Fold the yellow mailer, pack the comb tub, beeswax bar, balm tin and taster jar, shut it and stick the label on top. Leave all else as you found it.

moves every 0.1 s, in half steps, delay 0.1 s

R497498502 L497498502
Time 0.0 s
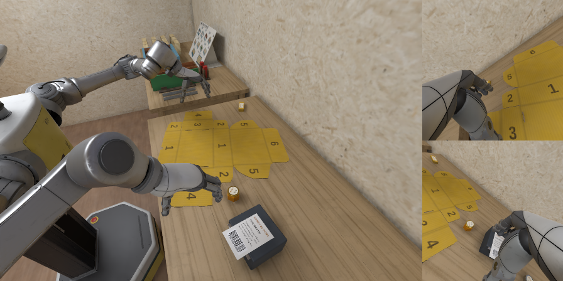C542 R480601311500600500593500538103t509490633i525612635m507613635r489613631e407560227 L475608443500600500408500462104t509510633i525388635m506387635r489387631e392588493

R497494502 L498496501
R498488501e502488503 L498488501e502492499
R497478499e502476503 L497478499e502482499
R496470500e503468501 L496470500e500472500
R497460502e504460502 L496462500e500466500
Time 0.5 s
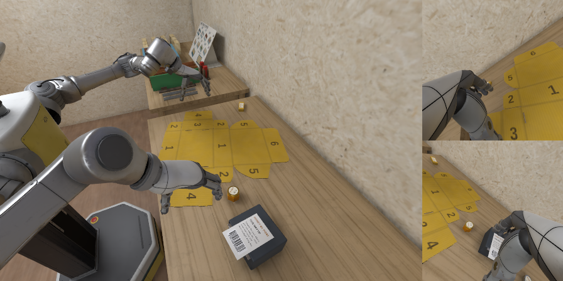C542 R480598311500600500593500538103t509490633i525612635m507613635r489613631e407558228 L476605443500600500407500462104t509510633i525388635m506387635r489387631e392586493

R498452501e504456502 L497454502e502460499
R498448501e504454502 L498446501e503454498
R498448501e502454503 L498448501e503454498
R496454500e502456503 L497456502e502460499
R496462500e504458502 L497464502e500466500
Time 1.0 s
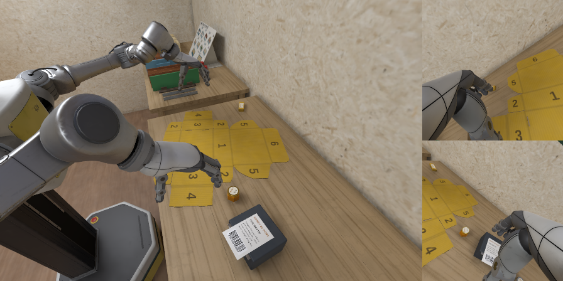C542 R481586311500600500593500538103t509490633i525612635m507613635r489613631e407547228 L476592443500600500407500462104t509510633i525388635m506387635r489387631e392574493

R497456502e504454502 L498458501e502462499
R497454502e502452503 L498454501e502458499
R496458500e502454503 L496458500e502460499
R497458499e504456502 L496458500e500460500
R498454501e504454502 L497456502e502458499
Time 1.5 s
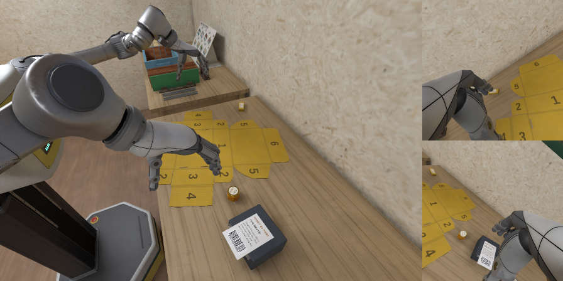C542 R480574311500600500593500538103t509490633i525612635m507613635r489613631e407535228 L475581443500600500408500462104t509510633i525388635m506387635r489387631e392563493

R497454502e502452503 L497454502e502458499
R497458502e502454503 L497458502e502462499
R497456502e504456502 L498456501e502460499
R497454502e504456502 L498456501e502458499
R497458499e502456503 L496460500e502462499
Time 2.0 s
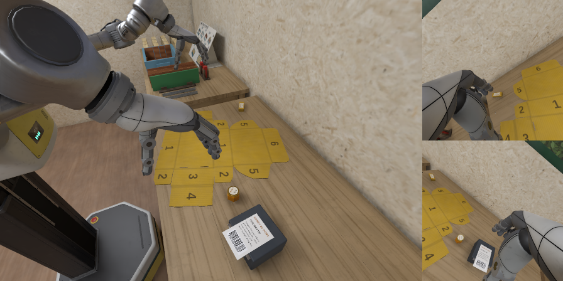C542 R481562312500600500593500538103t509490633i525612635m507613635r489613631e407524228 L476569443500600500408500462104t509510633i525388635m506387635r489387631e392551493

R497460499e502456503 L496460500e502464499
R497460502e504456502 L497458502e502462499
R497456502e504454502 L497456502e502460499
R497452502e504454502 L497456502e502458499
R497456502e504454502 L497458499e502458499
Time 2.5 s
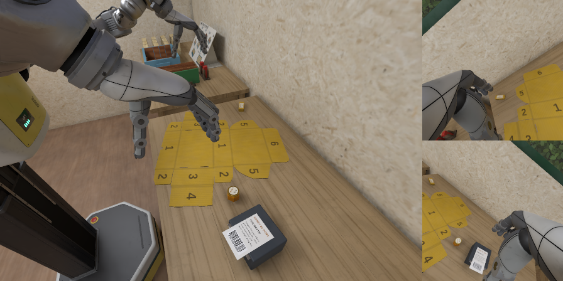C542 R481550311500600500593500538103t509490633i525612635m507613635r489613631e407510228 L475557443500600500408500462104t509510633i525388635m506387635r489387631e392538493

R496456500e502452503 L497456499e502458499
R496456500e502452503 L497456502e502460499
R497462502e504456502 L497462502e500464500
R497472502e504460502 L497472502e500470500
R498480501e502470503 L497482502e500480500
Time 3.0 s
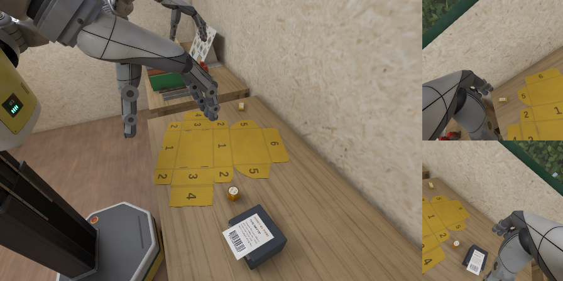C542 R480541312500600500593500538103t509490633i525612635m507613635r489613631e407501228 L475547443500600500408500462104t509510633i525388635m506387635r489387631e392529493

L496490500
hold
L498496501
hold
hold
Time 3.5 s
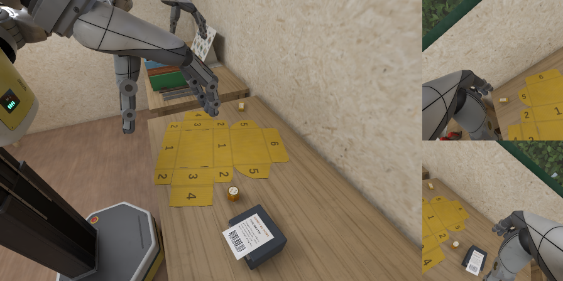C542 R481540311500600500593500538103t509490633i525612635m507613635r489613631e407498227 L476546443500600500408500462104t509510633i525388635m506387635r489387631e392526493

hold
B500506493
B500519481
B501533466
B502544455
B502553446
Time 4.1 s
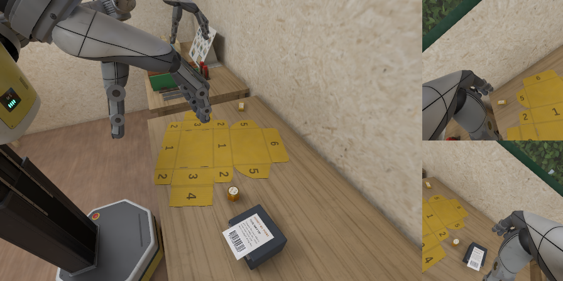C542 R476540309500600501595500533103t509490633i525612635m507613635r489613631e397498231 L478546441500600501406500467104t509510633i525388635m506387635r489387631e396526497

B503559440
B503560437
B503558439
B503553445
B502544454
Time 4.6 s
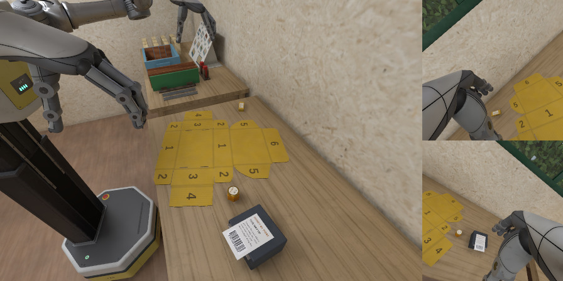C542 R452539310500600500599500511103t509490633i525612635m507613635r489613631e358498249 L484546438500600500401500489104t509510633i525388635m506387635r489387631e417526508

B501532466
B500519480
hold
hold
hold
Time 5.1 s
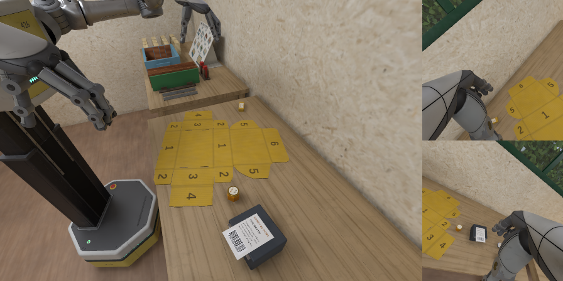C542 R441539311500600500600500500103t509490633i525612635m507613635r489613631e341498260 L487546435500600500400500500104t509510633i525388635m506387635r489387631e428526512

hold
hold
hold
hold
hold
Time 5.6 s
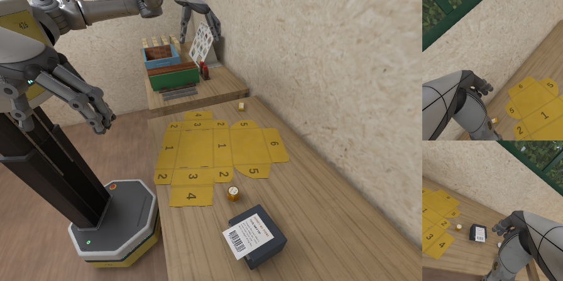C542 R441539310500600500600500500103t509490633i525612635m507613635r489613631e342498260 L486546434500600500400500500104t509510633i525388635m506387635r489387631e428526512

hold
L498500501
L502510511501500497500e498502508
L507530524502498492500e487500522
L510554536502498485500e478502541
